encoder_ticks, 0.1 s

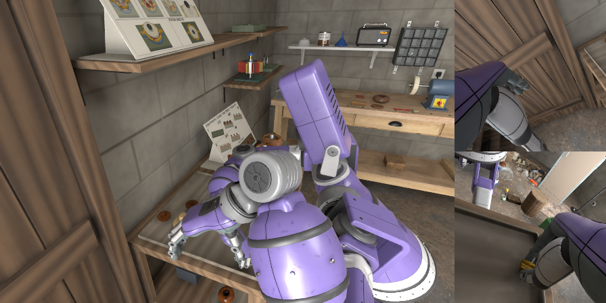R joints 113 8 -92 94 116 -71 -69, 338 119 864, 0 0 -100, -85 52 0, 3, tips 15 33 124, 16 58 125, 6 44 68, -10 40 59. L joints 142 79 -51 114 97 -112 35, 370 350 1202, 0 0 -100, -100 0 0, 96, tips 15 12 123, 21 -106 124, 4 -106 125, -13 -107 122. Torso joints 359. Base. Camera 258 654 1592, 20 -85 -49, -98 -22 -2
3339,2139,998,3118,3371,1236,1264,3,15,33,124,16,58,125,6,44,68,-10,40,59,3664,2951,1469,3349,3153,771,2450,96,15,12,123,21,-106,124,4,-106,125,-13,-107,122,359,0,0,2048

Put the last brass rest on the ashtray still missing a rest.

3350,2143,1011,3126,3380,1226,1274,0,16,45,121,18,47,122,6,44,66,-10,41,57,3664,2951,1470,3349,3153,771,2450,96,15,12,123,21,-106,124,4,-106,125,-13,-107,122,359,0,0,2048
